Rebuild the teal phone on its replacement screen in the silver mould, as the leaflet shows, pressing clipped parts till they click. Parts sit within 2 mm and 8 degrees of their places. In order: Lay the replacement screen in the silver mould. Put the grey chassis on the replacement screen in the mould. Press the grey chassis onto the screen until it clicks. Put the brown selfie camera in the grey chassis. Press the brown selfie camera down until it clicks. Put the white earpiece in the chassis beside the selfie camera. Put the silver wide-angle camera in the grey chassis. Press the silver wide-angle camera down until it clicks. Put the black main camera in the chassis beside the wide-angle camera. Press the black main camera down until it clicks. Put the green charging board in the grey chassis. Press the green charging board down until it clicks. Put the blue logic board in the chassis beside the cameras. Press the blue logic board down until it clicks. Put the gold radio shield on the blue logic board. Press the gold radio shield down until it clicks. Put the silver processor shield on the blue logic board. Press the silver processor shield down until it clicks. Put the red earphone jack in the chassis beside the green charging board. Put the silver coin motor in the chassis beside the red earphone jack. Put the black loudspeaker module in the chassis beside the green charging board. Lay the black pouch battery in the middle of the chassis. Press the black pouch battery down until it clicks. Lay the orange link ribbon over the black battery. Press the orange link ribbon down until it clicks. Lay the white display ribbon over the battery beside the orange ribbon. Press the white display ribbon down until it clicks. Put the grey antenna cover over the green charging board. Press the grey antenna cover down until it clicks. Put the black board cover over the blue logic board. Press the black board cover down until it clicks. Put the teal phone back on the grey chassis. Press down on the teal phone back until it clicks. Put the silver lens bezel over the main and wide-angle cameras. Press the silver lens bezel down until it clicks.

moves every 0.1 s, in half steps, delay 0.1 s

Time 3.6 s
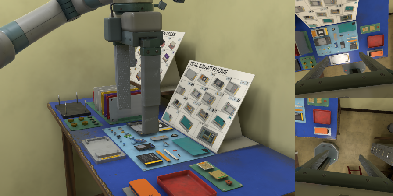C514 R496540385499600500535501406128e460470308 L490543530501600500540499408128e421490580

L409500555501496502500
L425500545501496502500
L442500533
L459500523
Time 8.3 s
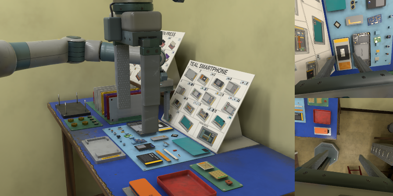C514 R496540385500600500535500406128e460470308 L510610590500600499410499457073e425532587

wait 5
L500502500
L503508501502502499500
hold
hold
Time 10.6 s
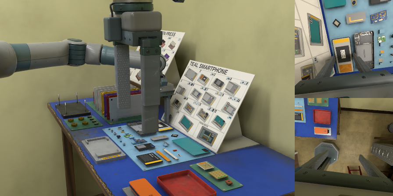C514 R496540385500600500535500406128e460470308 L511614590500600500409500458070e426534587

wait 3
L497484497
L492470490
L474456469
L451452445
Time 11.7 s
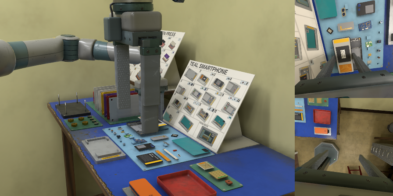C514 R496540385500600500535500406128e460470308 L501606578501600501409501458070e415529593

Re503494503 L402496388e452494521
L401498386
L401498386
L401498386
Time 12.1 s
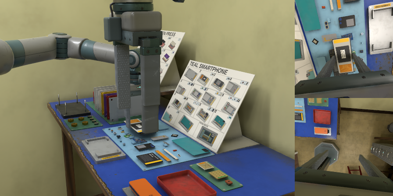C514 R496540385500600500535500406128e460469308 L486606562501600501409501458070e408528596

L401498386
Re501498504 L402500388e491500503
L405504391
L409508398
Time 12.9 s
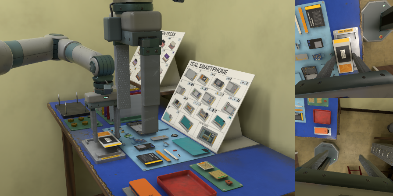C514 R496540385500600500535500406128e459469309 L461609532501600501409501458070e407531596

L487522488
hold
hold
hold
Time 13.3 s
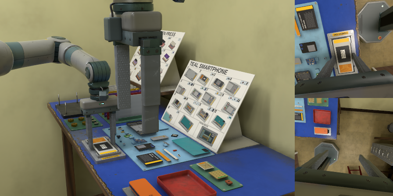C514 R496540385500600500535500406128e459469309 L459612530500600501409500458070e407532596

L498500501498500501500
hold
hold
L498498501
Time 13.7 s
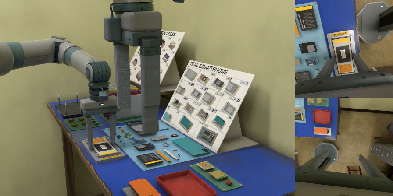C514 R496540385500600500535500406128e459469308 L459612530500600500409500458070e407533596

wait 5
L498502501
L499504498
L499506498
hold
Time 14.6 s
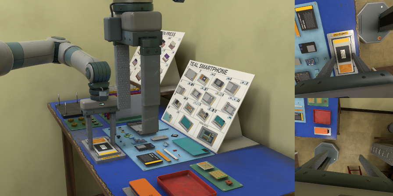C514 R496540385500600500535500406128e459469308 L459613530500600500409500458070e407533596

hold
hold
hold
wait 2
L498500501499500498504
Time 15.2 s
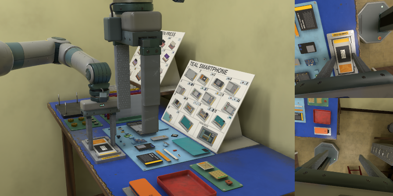C514 R496540385500600500535500406128e459469309 L459613529500600500409500458070e407533596

hold
hold
hold
hold
hold
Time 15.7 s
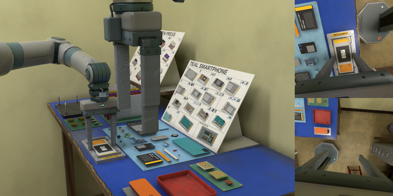C514 R496540385500600500535500406128e459469308 L459613529500600499409500458074e407533596

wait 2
L501484502
L505470509
L522456533
Re501498504 L538452561500500500511e481468507
Re505506502 L558462588
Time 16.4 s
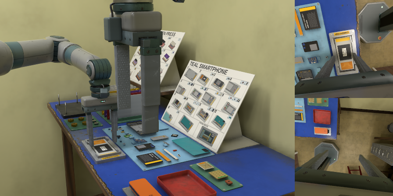C514 R496540385500600500535500406128e459469308 L461608533500600500409500458084e405530597

L569474607
R498498501 L577486617
L579492623
L581496624502500499500
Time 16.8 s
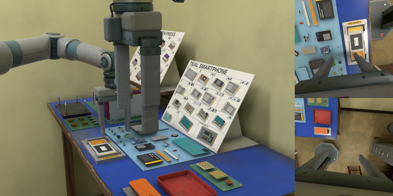C514 R496540385500600500535500406128e460470308 L473605550500600499409499458085e402528598

L580498625e517496494
L578502619
L574504614
L564512598
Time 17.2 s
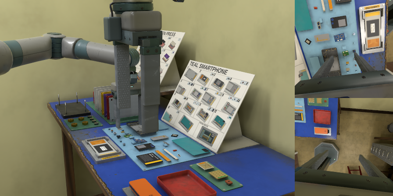C514 R496540386500600500535500406128e460470308 L485606568499600499409499458085e405528597

L552518582504500499500
L536524553
L521524531
L510518516
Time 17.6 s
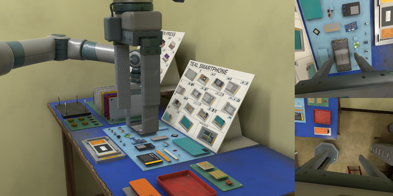C514 R496540386500600500535500406128e460470308 L491609579499600500409499458085e409530595

L504510505
hold
hold
hold
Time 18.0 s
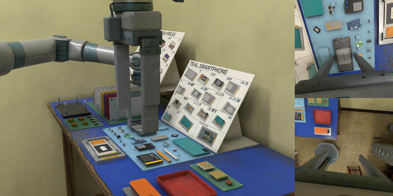C514 R496540386500600500535500406128e460470308 L492610579500600500409500458085e409531595

hold
L497504499500500500497
L498508501500500500496
L498512501500500500497
L500512500
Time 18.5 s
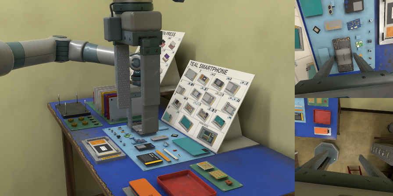C514 R496540386500600500535500406128e460470308 L492611579500600500409500458079e409531595

L499510498
L499506498
hold
hold
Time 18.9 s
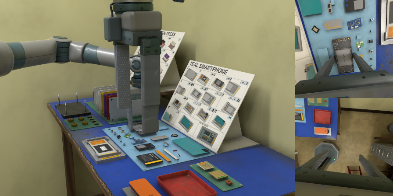C514 R496540386500600500535500406128e460470308 L492613579500600500409500458079e410532595

L498498501500500500497
hold
L498498501500500500497
hold
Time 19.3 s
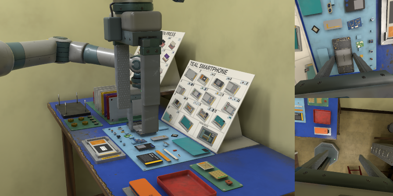C514 R496540386500600500535500406128e460470308 L492613580500600500409500458073e410532595

L497498499500500500497
hold
L497498499500500500497
hold
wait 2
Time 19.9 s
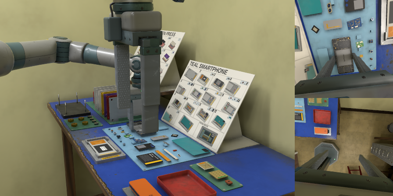C514 R496540386500600500535500406128e460470308 L492613579499600500409500458071e410532595

L497484497
L492468490
Re504498505 L477452466e487476505
L457448439e475470509
L439458409
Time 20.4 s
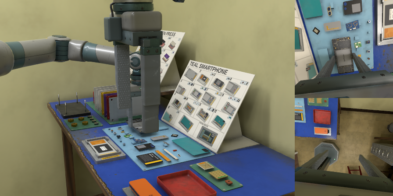C514 R496540386499600500535500406128e460470308 L490608576500600500409500458071e408529596

L426472392
L419486382
L415494377
L412498376
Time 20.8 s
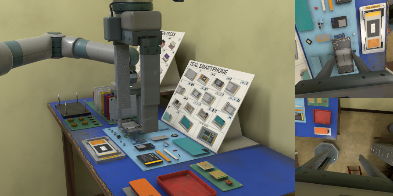C514 R496540386500600500535500406128e459471308 L479604559500600501409501458071e404528597

L412500376
L415502379e513498495
L421504383
L431512399
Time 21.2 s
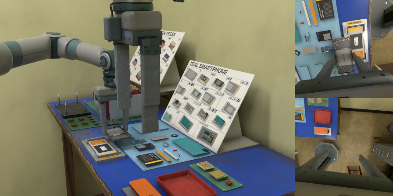C514 R496540386500600500535500406128e460470308 L467605541500600501409501458071e404528597

L441520417
L459524444
L475524464
L486518484
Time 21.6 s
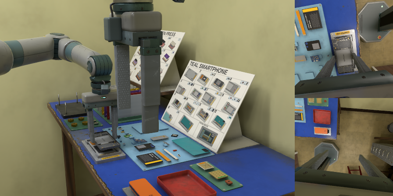C514 R496540385500600500535500406128e460470308 L460608530500600501409500458071e407529596

hold
hold
L497500499
hold
hold
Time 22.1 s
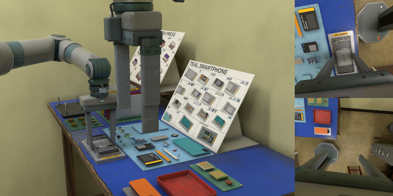C514 R496540385500600500535500406128e460470308 L459609529499600500409500458071e408530596

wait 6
L498500501
L498502501
L498506501
L498508501
L498508501
L500508500
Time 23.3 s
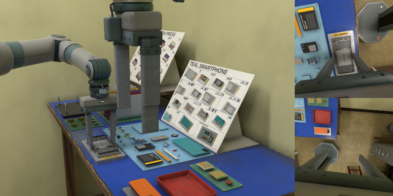C514 R496540385500600500535500406128e460470308 L459610530499600500409500458071e408531596

L500508500
hold
hold
hold
